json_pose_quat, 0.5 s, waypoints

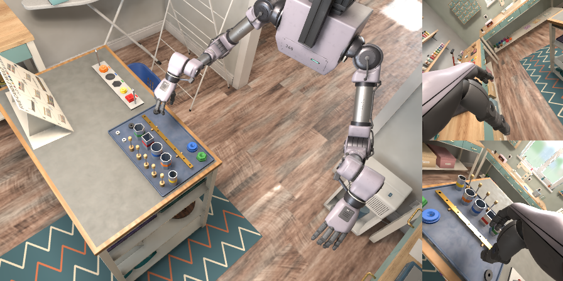R 483 -399 163, 0 -2 -100, 100 7 -1, 57, tips 15 11 124, 24 83 125, 5 83 125, -11 40 66, -27 38 59. L 592 425 293, 0 0 -100, -100 0 0, 96, tips 15 12 123, 26 -105 124, 5 -106 125, -16 -106 122, -40 -102 103. Base. Camera 1174 277 1292, -49 -29 -82, -61 78 9
{"right": {"position": [0.483, -0.399, 0.163], "rotation": [0.007, 0.682, 0.731, -0.010], "gripper": 0.057, "thumb": [0.015, 0.011, 0.124], "index": [0.024, 0.083, 0.125], "middle": [0.005, 0.083, 0.125], "ring": [-0.011, 0.040, 0.066], "little": [-0.027, 0.038, 0.059]}, "left": {"position": [0.592, 0.425, 0.293], "rotation": [0.001, -0.707, 0.707, 0.000], "gripper": 0.096, "thumb": [0.015, 0.012, 0.123], "index": [0.026, -0.105, 0.124], "middle": [0.005, -0.106, 0.125], "ring": [-0.016, -0.106, 0.122], "little": [-0.040, -0.102, 0.103]}, "base": [0.000, 0.000, 0.000]}

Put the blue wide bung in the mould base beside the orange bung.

{"right": {"position": [0.493, -0.240, 0.156], "rotation": [-0.001, 0.486, 0.874, -0.001]}, "left": {"rotation": [0.000, -0.707, 0.707, 0.000]}}
